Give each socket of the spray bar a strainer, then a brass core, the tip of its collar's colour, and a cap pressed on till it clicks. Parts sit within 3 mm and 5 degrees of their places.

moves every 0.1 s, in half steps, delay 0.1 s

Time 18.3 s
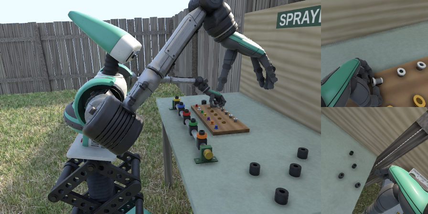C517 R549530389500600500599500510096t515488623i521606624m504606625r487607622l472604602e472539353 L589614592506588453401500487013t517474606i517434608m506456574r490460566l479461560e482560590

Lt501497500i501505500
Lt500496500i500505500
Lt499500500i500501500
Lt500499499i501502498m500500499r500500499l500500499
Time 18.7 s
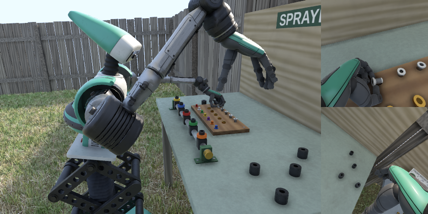C517 R549530389500600500599500510096t515488623i521606624m504606625r487607622l472604602e472539353 L589614592506588453401500487009t518471607i518439608m506456574r490460566l479461560e482560590

Lt500498498m500500497r500500497l500500497
Lt500496498i500504498
Lt500497499m500500497r500500497l501500497
Lm500500497r500500497l501499498
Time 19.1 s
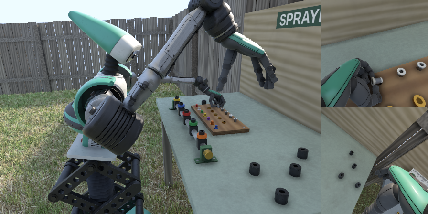C517 R549530389500600500599500510096t515488623i521606624m504606625r487607622l472604602e472539353 L589614592506588453401500487007t517470606i518439607m506456572r490460564l479461557e482560590

Lm500500497r500500497l501499498
Lm500500497l500499498
Lm500500497r500499498
L500494500
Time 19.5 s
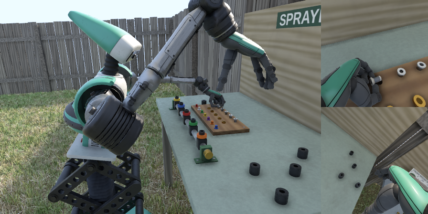C517 R549530389500600500599500510096t515488623i521606624m504606625r487607622l472604602e472539353 L589614592506588453401500487006t518469606i518440607m506456568r490460560l479460554e482560590

L500486500
L498480501503504498500
L497476499510510493500
L489468498516518491500
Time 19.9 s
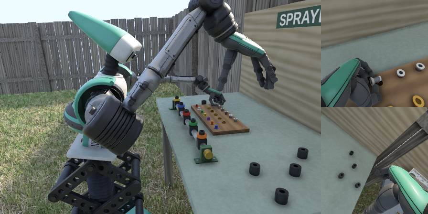C517 R549530389500600500599500510096t515488623i521606624m504606625r487607622l472604602e472539353 L589611592506589454401501489006t518469606i518440607m506456566r490459559l479459554e482560590

L481462496522522490500
L470460499525526487500
L462462497525526487500
L457466498524526486500
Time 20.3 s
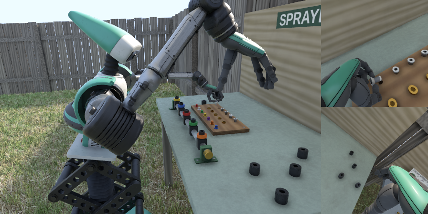C517 R549530389500600500599500510096t515488623i521606624m504606625r487607622l472604602e472539353 L585604592508594467401510506006t518469606i518440607m506456566r490459559l479459554e476557594

L456470499524526486500
L454474500525526487500
L453474499525526487500
L450478498525528487500
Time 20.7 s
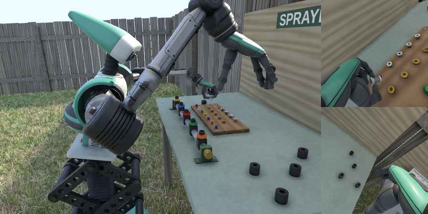C517 R549530389500600500599500510096t515488623i521606624m504606625r487607622l472604602e472539353 L576598593513598483405517526006t518469606i518440607m506456566r490459559l479459554e465554600

L450480501524528489500
L450482501524526489500
L448482499524526489500
L448484499525526487500
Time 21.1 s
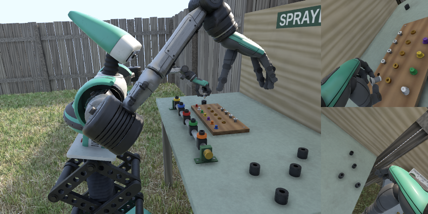C517 R549530389500600500599500510096t515488623i521606624m504606625r487607622l472604602e472539353 L566594593521598498414519547006t518469606i518440607m506456566r490459559l479459554e454553604

L448484499525526487500
L448484499525526487500
L448486502524526489500
L448488502523526487500
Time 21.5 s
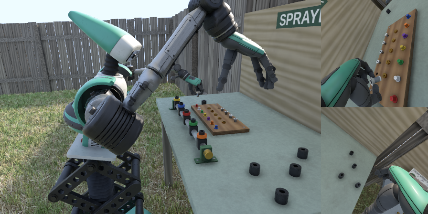C517 R549530389500600500599500510096t515488623i521606624m504606625r487607622l472604602e472539353 L555591594531594511426517565006t518469606i518440607m506456566r490459559l479459554e442551605

L448488502524526486500
L447490500525526487500
L447490500525526487500e443500495
L447490500524526489500
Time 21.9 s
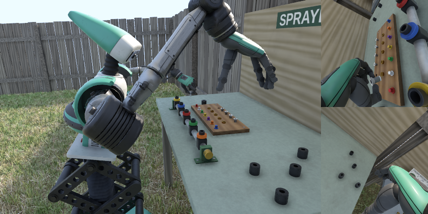C517 R549530389500600500599500510096t515488623i521606624m504606625r487607622l472604602e472539353 L545588595543588520441510580006t518469606i518440607m506456566r490459559l479459554e430549605

L448490502524526489500
L446494503525526487500
L446494503525528487500
L448494502525526487500
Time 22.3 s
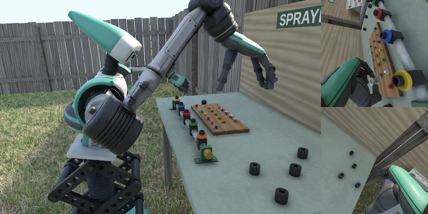C517 R549530389500600500599500510096t515488623i521606624m504606625r487607622l472604602e472539353 L534586596556579526458500591006t518469606i518440607m506456566r490459559l479459554e418549603

L450496501525526487500
L455498502522524490500
L466498504519520492500
L480500502513512494500
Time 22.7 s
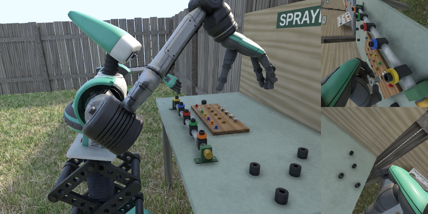C517 R549530389500600500599500510096t515488623i521606624m504606625r487607622l472604602e472539353 L525585596567569528474487596006t518469606i518440607m506456566r490459559l479459554e407550599

hold
L498500501500502500500
hold
hold
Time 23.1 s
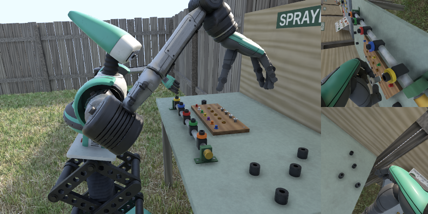C517 R549530389500600500599500510096t515488623i521606624m504606625r487607622l472604602e472539353 L523585597570566528477484596006t518469606i518440607m506456566r490459559l479459554e404550597

hold
L504500502501500502500
L506500505
L505508504499500503500
L501518502
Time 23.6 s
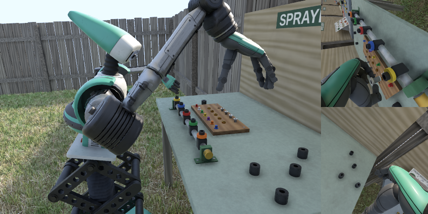C517 R549530389500600500599500510096t515488623i521606624m504606625r487607622l472604602e472539353 L524585597569567528478483596006t518469606i518440607m506456566r490459559l479459554e405550598

L500522500
L500522500
L500518500
L500514500
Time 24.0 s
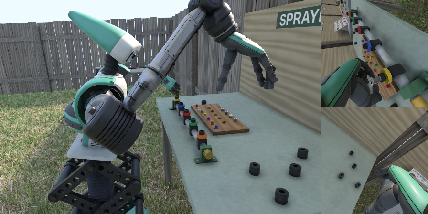C517 R549530389500600500599500510096t515488623i521606624m504606625r487607622l472604602e472539353 L524589597569567527478484596006t518469606i518440607m506456566r490459559l479459554e405550598

L500508500
hold
L498502501
hold
Li500502500
Li500501500
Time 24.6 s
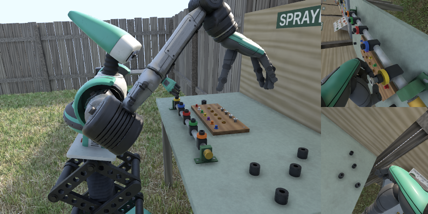C517 R549530389500600500599500510096t515488623i521606624m504606625r487607622l472604602e472539353 L524591597569567527478484596006t518469606i518440607m506456566r490459559l479459554e405550598

Lt500501500i500499500
Lt500502500i500499500
Lt500503501i500498500
Lt500503501i500497500
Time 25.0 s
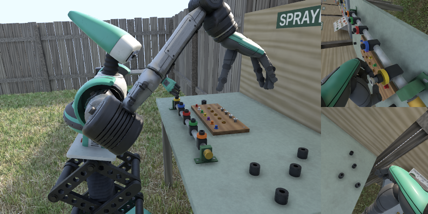C517 R549530389500600500599500510096t515488623i521606624m504606625r487607622l472604602e472539353 L524591597569567527478484596007t518470606i518439607m506456566r490459559l479459554e405550598

Lt499505500i499492500m500500501r500500501l500500501
Lt499507500i498487501m500500504r500501503l500501502
Lt499505500i498487501m500500506r500501504l500501504
Li499493501m500500506r500500504l500501504
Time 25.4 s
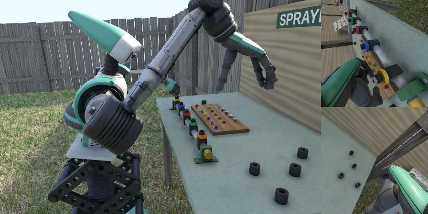C517 R549530389500600500599500510096t515488623i521606624m504606625r487607622l472604602e472539353 L524591597569567527478484596017t517476606i517432607m506456568r490459561l478460555e405550598

L500496500i500499500r500500502
L500486500i500503500m500500502r500500502
L500476500l501500501
L502476499496496505500
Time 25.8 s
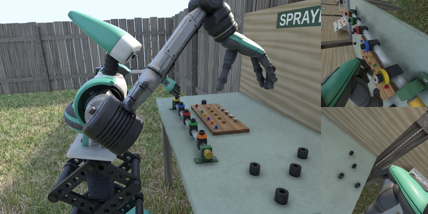C517 R549530389500600500599500510096t515488623i521606624m504606625r487607622l472604602e472539353 L524590597569567527478484596022t516479607i516426608m506457573r490460565l478461559e405550598

L502478499492490513500
L503480501485486520500
L504474499483484524500
L504472499481484525500r500500501
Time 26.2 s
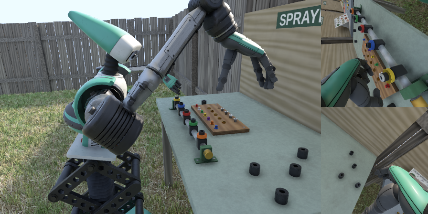C517 R549530389500600500599500510096t515488623i521606624m504606625r487607622l472604602e472539353 L524586597561574527473487595021t516479607i517428608m506457574r490460565l479461559e408549599

L503472501479484526500
L504472502479484526500
L506470501481482525500
L506472501482482527500
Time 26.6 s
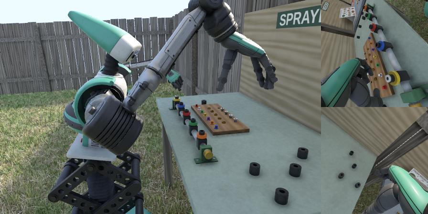C517 R549530389500600500599500510096t515488623i521606624m504606625r487607622l472604602e472539353 L524581597543587522464494593021t516478607i517428608m506457574r491460566l479461559e416548602

L504472502482484527500
L504472502481484525500
L504472502481484525500
L504474502481484525500
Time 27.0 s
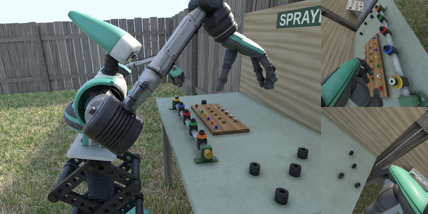C517 R549530389500600500599500510096t515488623i521606624m504606625r487607622l472604602e472539353 L525575597524596514454498589021t516478607i517428608m506457574r491460566l479461559e424548604

L504476502482484527500
L504482502484484523500
L504486502488488518500
L501492502492494510500
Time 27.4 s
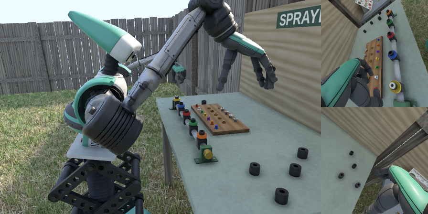C517 R549530389500600500599500510096t515488623i521606624m504606625r487607622l472604602e472539353 L525571597505600503444500583021t516478607i517428608m506457574r491460566l479461559e433548605

hold
hold
hold
Lt501502504i500496506m500500505
Lt501510513i501486515m499498521
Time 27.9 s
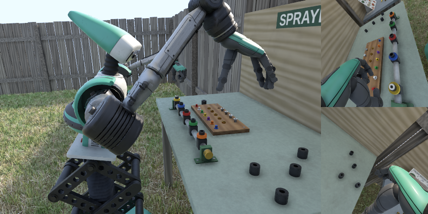C517 R549530389500600500599500510096t515488623i521606624m504606625r487607622l472604602e472539353 L525570597500600500441500581021t516478607i517428608m506457574r491460566l479461559e435548605

Lt501522516i504474516m499477542
Lt500529512i504476510m500445544
Lt500523504i506483502m501447528
Lt498512499m501464508
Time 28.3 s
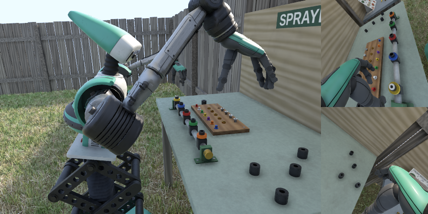C517 R549530389500600500599500510096t515488623i521606624m504606625r487607622l472604602e472539353 L525570597500600500442500581067t517500624i519402625m505434618r491460566l479461559e435548605

Lt498504499i503497499m501483500
hold
hold
hold
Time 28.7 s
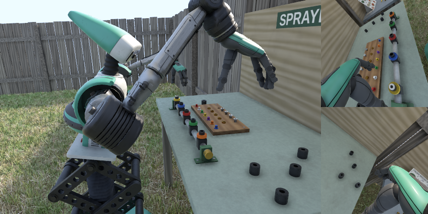C517 R549530389500600500599500510096t515488623i521606624m504606625r487607622l472604602e472539353 L525570597500600500442500581096t515512623i524396625m506395626r491460566l479461559e435548605

B499499500
B494493500
B487485501
B481478502
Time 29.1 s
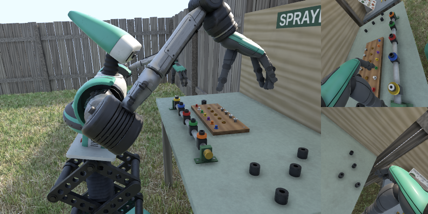C517 R549530388500600499599501510096t515488623i521606624m504606625r487607622l472604602e472539353 L524571597500600500441500581096t515512623i524396625m507394626r491460566l479461559e435548604

B481478502
B487485501
hold
hold
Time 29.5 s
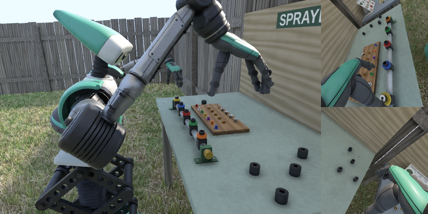C517 R541530377500600500599499511096t515488623i521606624m504606625r487607622l472604602e466539344 L516569586501600501441500581096t515512623i524396625m507394626r491460566l479461559e428548596

hold
hold
hold
hold
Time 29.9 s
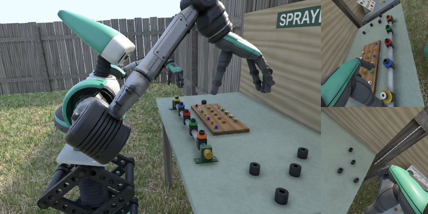C517 R543530380500600499599500511096t515488623i521606624m504606625r487607622l472604602e466539344 L518570589500600500441500581096t515512623i524396625m507394626r491460566l479461559e428548596

hold
hold
hold
hold
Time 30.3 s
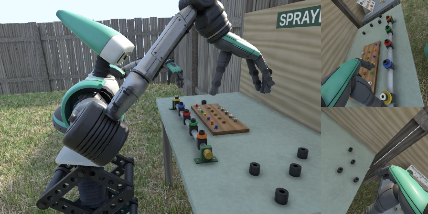C517 R543530380500600500599500511096t515488623i521606624m504606625r487607622l472604602e466539344 L517570588500600500441500581096t515512623i524396625m507394626r491460566l479461559e428548596

L512504496500496500500t500498501i500502501m500503500
L530512494500490500500t500492501i500508500m500508499
L550522492500486500500t500488501i500511500m500511499
L562526488500484500500t500487501i500510500m500511500
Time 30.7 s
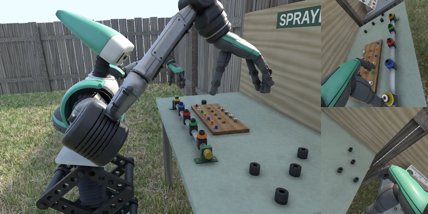C517 R543530380500600500599500511096t515488623i521606624m504606625r487607622l472604602e466539344 L521572588500600500438500578092t515508624i523403626m507400625r491460566l479461559e430548596

L570528488500482500500i500510499m500513500
L571530487500482500500i500511500m500512500
L571530487502482499500t499497498i500511500m500512500
L571530487502482499500t500492499i500512500m500512500
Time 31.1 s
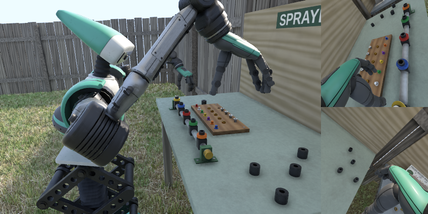C517 R543530380500600500599500511096t515488623i521606624m504606625r487607622l472604602e466539344 L536578585499600500429500570066t515496625i523417625m506415625r491460566l479461559e439550595

L571528487502482499500t500490500i500505500m500506500
L571528487499480498500t500489500i500505500m500505500
L571528487499480498500t500499500i500501500m500501500
L572530489502482499500t500497500i500505500m500504500r500500498l500500499e549504483
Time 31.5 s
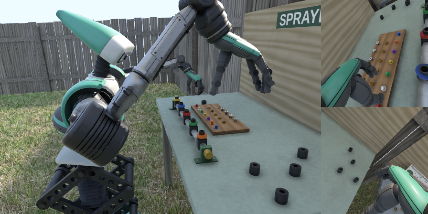C517 R543530380500600500599500511096t515488623i521606624m504606625r487607622l472604602e466539344 L550584582500600499420500560045t515485625i523425625m506424625r491460566l479461559e450552593

L572530489502482499500t500497500i500501500m500502500r499500500l500501500
L572528489502482499500t500495500l500500501
L571530487500482500500t500499500i500499500r500500501l500500501
L571530487502482499500t500495499i500502499m500502499r500500499l500500499
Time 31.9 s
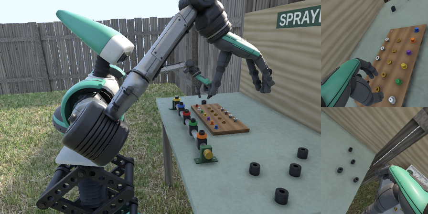C517 R543530380500600500599500511096t515488623i521606624m504606625r487607622l472604602e466539344 L565590579499600500413500549040t515482625i524427625m506427625r490460566l479461560e461553589

L571530487502480499500t500498500i500499500m500499500r501500500l500500499
L571530487502480499500i500499500m500499500r500499500
L570528488501482497500r500500501l500500501
L564528490501482497500
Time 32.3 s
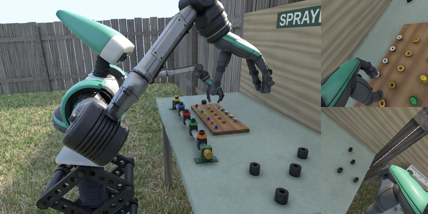C517 R543530380500600500599500511096t515488623i521606624m504606625r487607622l472604602e466539344 L580596576499600500407499537039t515480624i524427625m506426625r490460566l479461559e474555582

L550522492502484499500
L538516495502488499500
L520506498
L507502500
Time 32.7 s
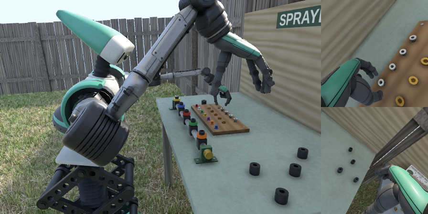C517 R543530380500600500599500511096t515488623i521606624m504606625r487607622l472604602e466539344 L590601575500600500404500528039t515480624i523427625m506426625r490460567l478461560e484556573

L500498500500498500500
hold
hold
L501514497t500497500i500502500m500502500
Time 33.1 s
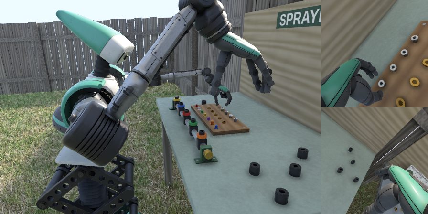C517 R543530380500600500599500511096t515488623i521606624m504606625r487607622l472604602e466539344 L590601574500600500404500527039t515480624i523427625m506426625r490460567l478461560e485556572

L502528492501502497500t500494500i500504500m500504500e498506504
L500534493i500504500m500504500
L499524498t500495500i500504500m500504500
L498512501t500496500i500505500m500504500
